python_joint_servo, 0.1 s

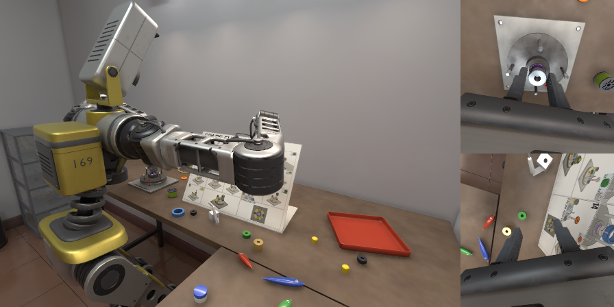R joints 115 91 -107 122 -76 98 -91, 298 -357 147, -10 14 -98, 83 56 0, 54. L joints 113 56 -121 137 -90 73 72, 301 195 82, 0 0 -100, -9 -100 0, 34. Torso joints 360. Base. Camera -273 -723 453, 75 60 -28, 63 -78 1
right.servo_j([2.014, 1.587, -1.869, 2.138, -1.324, 1.705, -1.586])
right.gripper.move(0.054)
left.servo_j([1.969, 0.978, -2.109, 2.384, -1.564, 1.272, 1.256])
left.gripper.move(0.034)
torso.move(0.360)
base.move(0.000, 0.000, 0.000)

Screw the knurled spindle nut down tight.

right.servo_j([2.011, 1.587, -1.872, 2.139, -1.327, 1.701, -1.587])
left.servo_j([1.968, 0.976, -2.114, 2.386, -1.570, 1.269, 1.727])
torso.move(0.362)
